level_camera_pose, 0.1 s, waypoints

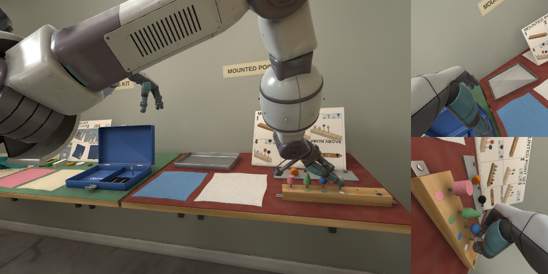R 418 342 704, 72 65 -25, 31 3 95, 3, tips 22 39 154, 24 75 156, 8 50 83. L -254 59 1028, 0 100 0, -32 0 -95, 119, tips 22 14 152, 30 -130 154, 6 -130 154. Base. Camera 412, -2 21 98, 100 9 0
R604585426572565475531503595003t500500500i500500500m500500500 L436515507500600500468500405119t500500500i500500500m500500500 B500500500

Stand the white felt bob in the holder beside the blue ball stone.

R604585426572565475531503595006t501498500i500502500
